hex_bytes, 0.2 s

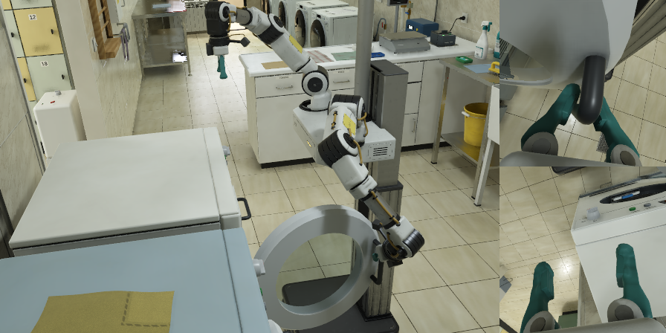R -115 418 1547, 0 100 0, 16 0 -99, 72. L 352 919 1173, -19 73 65, 96 0 28, 8. Camera 1798, -2 45 89, 100 5 0

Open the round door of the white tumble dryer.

80080080080080080000064A7B467974979C8DDFFD
